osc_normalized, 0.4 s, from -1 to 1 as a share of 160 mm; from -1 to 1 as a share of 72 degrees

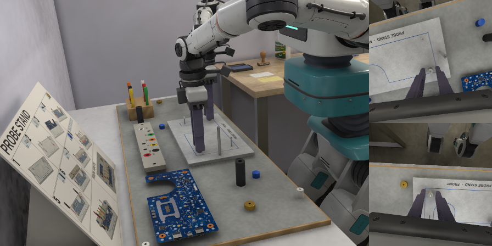R 374 -130 47, 0 0 -100, 0 100 0, 30. L 443 105 49, 0 0 -100, 0 100 0, 30. Base. Camera 550 1031 461, -7 -93 -35, -99 11 -9

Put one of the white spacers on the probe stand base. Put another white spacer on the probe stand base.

[-0.028, -0.302, 0.324, 0.001, 0.000, 0.245, 0.43, -0.116, 0.167, 0.469, -0.002, -0.002, 0.011, 0.53, 0.000, 0.000, 0.000]
